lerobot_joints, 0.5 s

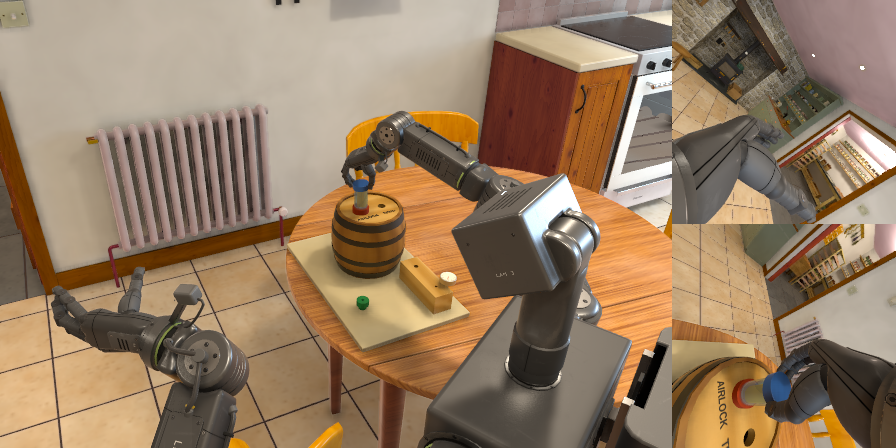R joints 96 54 -79 51 79 -66 -19, 654 -504 254, 5 -26 -96, 98 19 -1, 34, tips 12 15 104, 20 62 105, 6 63 105, -9 36 47, -18 35 43. L joints 66 63 -35 132 19 -77 154, 537 265 474, 88 -47 11, -47 -88 4, 81, tips 13 10 103, 18 -89 104, 3 -89 105, -11 -90 102, -24 -88 86. Torso joints 618. Base. Camera -69 580 949, 50 -68 -53, -80 -59 0
{"right_j1.pos": 96.4, "right_j2.pos": 54.1, "right_j3.pos": -78.6, "right_j4.pos": 51.2, "right_j5.pos": 78.8, "right_j6.pos": -65.9, "right_j7.pos": -19.4, "right_grip.pos": 43, "right_thumb_x.pos": 12.0, "right_thumb_y.pos": 15.0, "right_thumb_z.pos": 104.4, "right_index_x.pos": 19.7, "right_index_y.pos": 61.7, "right_index_z.pos": 105.0, "right_middle_x.pos": 5.6, "right_middle_y.pos": 62.5, "right_middle_z.pos": 105.0, "right_ring_x.pos": -8.7, "right_ring_y.pos": 35.5, "right_ring_z.pos": 47.1, "right_little_x.pos": -18.0, "right_little_y.pos": 34.6, "right_little_z.pos": 42.8, "left_j1.pos": 66.4, "left_j2.pos": 63.3, "left_j3.pos": -35.0, "left_j4.pos": 132.1, "left_j5.pos": 19.3, "left_j6.pos": -77.2, "left_j7.pos": 153.7, "left_grip.pos": 100, "left_thumb_x.pos": 12.6, "left_thumb_y.pos": 10.3, "left_thumb_z.pos": 103.3, "left_index_x.pos": 17.8, "left_index_y.pos": -89.0, "left_index_z.pos": 104.3, "left_middle_x.pos": 3.3, "left_middle_y.pos": -89.5, "left_middle_z.pos": 105.3, "left_ring_x.pos": -10.6, "left_ring_y.pos": -90.1, "left_ring_z.pos": 102.1, "left_little_x.pos": -23.6, "left_little_y.pos": -87.9, "left_little_z.pos": 85.7, "t1.pos": 617.6, "forward.pos": 0.0, "left.pos": 0.0, "turn_left.pos": 0.0}

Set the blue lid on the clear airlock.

{"right_j1.pos": 97.6, "right_j2.pos": 53.5, "right_j3.pos": -78.3, "right_j4.pos": 50.2, "right_j5.pos": 78.6, "right_j6.pos": -67.3, "right_j7.pos": -20.0, "right_grip.pos": 24, "right_thumb_x.pos": 14.0, "right_thumb_y.pos": 30.8, "right_thumb_z.pos": 101.5, "right_index_x.pos": 18.9, "right_index_y.pos": 54.5, "right_index_z.pos": 103.5, "right_middle_x.pos": 5.3, "right_middle_y.pos": 54.3, "right_middle_z.pos": 102.8, "right_ring_x.pos": -8.4, "right_ring_y.pos": 35.3, "right_ring_z.pos": 47.2, "right_little_x.pos": -17.7, "right_little_y.pos": 34.6, "right_little_z.pos": 42.7, "left_j1.pos": 66.5, "left_j2.pos": 63.3, "left_j3.pos": -35.0, "left_j4.pos": 132.1, "left_j5.pos": 19.4, "left_j6.pos": -77.2, "left_j7.pos": 153.7, "left_grip.pos": 100, "left_thumb_x.pos": 12.6, "left_thumb_y.pos": 10.3, "left_thumb_z.pos": 103.3, "left_index_x.pos": 17.8, "left_index_y.pos": -89.0, "left_index_z.pos": 104.3, "left_middle_x.pos": 3.3, "left_middle_y.pos": -89.5, "left_middle_z.pos": 105.3, "left_ring_x.pos": -10.6, "left_ring_y.pos": -90.1, "left_ring_z.pos": 102.1, "left_little_x.pos": -23.6, "left_little_y.pos": -87.9, "left_little_z.pos": 85.7, "t1.pos": 617.3, "forward.pos": 0.0, "left.pos": -0.1, "turn_left.pos": 0.0}
